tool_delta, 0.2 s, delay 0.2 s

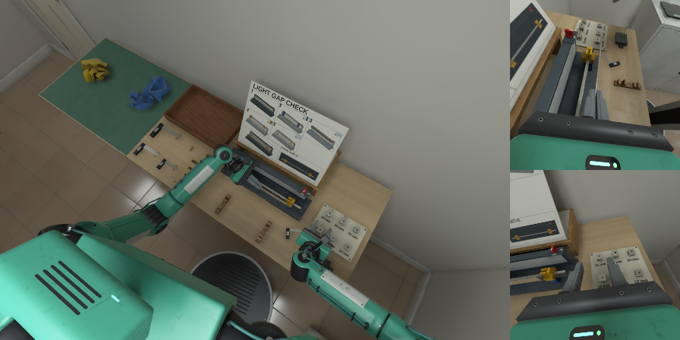R 189 986 178, 46 57 68, 83 0 -56, 45. L -52 1038 367, 63 64 -43, -56 0 -83, 1. Base. Camera 2022, -6 92 39, 100 6 0

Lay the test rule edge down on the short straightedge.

R500500500 L505472495500500500499 B500500500
